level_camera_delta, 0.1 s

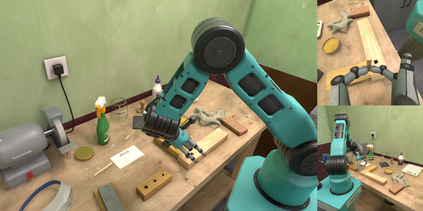R 145 554 614, 56 70 44, 51 12 -85, 3, tips 0 -11 107, 19 74 118, 0 7 110, -19 71 119. Camera 1466, 4 54 84, 100 -7 0

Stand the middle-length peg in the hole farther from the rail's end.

R515503504504487481497t500502499i500506496m500496498r500503498
